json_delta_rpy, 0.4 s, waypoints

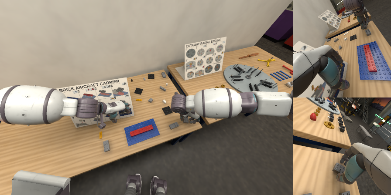R 489 -244 30, 0 0 -100, 0 -100 0, 42, tips 21 27 153, 30 89 154, 6 90 154. L 421 210 113, 0 0 -100, -79 62 0, 75, tips 21 -10 153, 30 -105 155, 6 -106 154. Base. Camera 148 9 735, 58 7 -81, 12 -99 0

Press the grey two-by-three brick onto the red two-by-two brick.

{"right": {"position": {"x": 0.6, "y": -0.3, "z": -8.0}, "rotation": {"roll": 0.0, "pitch": -0.1, "yaw": 0.0}, "grip": 0.23, "thumb": {"thumb_x": 0.1, "thumb_y": 8.4, "thumb_z": 0.0}, "index": {"index_x": 0.0, "index_y": -7.1, "index_z": 0.0}, "middle": {"middle_x": 0.0, "middle_y": -8.7, "middle_z": 0.0}}, "left": {"position": {"x": 10.0, "y": 20.3, "z": -0.7}, "rotation": {"roll": 0.2, "pitch": -0.1, "yaw": -16.7}, "thumb": {"thumb_x": 0.1, "thumb_y": -0.5, "thumb_z": 0.0}, "index": {"index_x": 0.0, "index_y": -0.2, "index_z": 0.0}, "middle": {"middle_x": 0.0, "middle_y": -0.2, "middle_z": 0.0}}, "base": {"forward": 0.1, "left": 0.0, "turn_left": 0.0}}
